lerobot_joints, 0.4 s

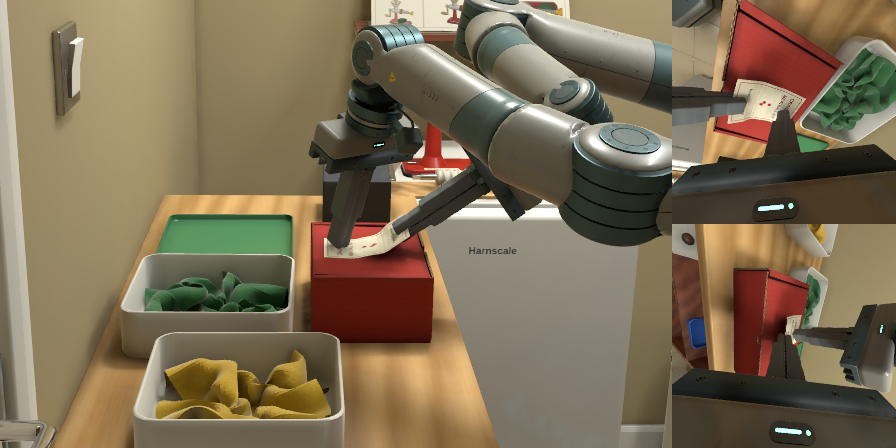R joints 105 33 -101 133 -135 97 18, 633 -143 113, 80 -11 -58, 58 -8 81, 0. L joints 93 -1 -75 63 85 -85 2, 715 -160 101, 16 -30 -94, 89 46 0, 0. Torso joints 612. Base. Camera 936 1189 544, -15 -94 -30, -99 15 1
{"right_j1.pos": 105.0, "right_j2.pos": 32.9, "right_j3.pos": -101.3, "right_j4.pos": 132.8, "right_j5.pos": -134.7, "right_j6.pos": 96.5, "right_j7.pos": 17.8, "right_grip.pos": 0, "left_j1.pos": 92.8, "left_j2.pos": -1.3, "left_j3.pos": -74.8, "left_j4.pos": 63.1, "left_j5.pos": 84.6, "left_j6.pos": -84.6, "left_j7.pos": 1.7, "left_grip.pos": 0, "t1.pos": 612.3, "forward.pos": 0.0, "left.pos": 0.0, "turn_left.pos": 0.0}

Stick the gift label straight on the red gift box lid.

{"right_j1.pos": 105.4, "right_j2.pos": 32.9, "right_j3.pos": -100.9, "right_j4.pos": 133.3, "right_j5.pos": -133.5, "right_j6.pos": 96.9, "right_j7.pos": 18.0, "right_grip.pos": 11, "left_j1.pos": 92.5, "left_j2.pos": -1.5, "left_j3.pos": -75.0, "left_j4.pos": 62.6, "left_j5.pos": 84.5, "left_j6.pos": -84.4, "left_j7.pos": 1.4, "left_grip.pos": 0, "t1.pos": 611.8, "forward.pos": 0.0, "left.pos": -0.2, "turn_left.pos": 0.0}
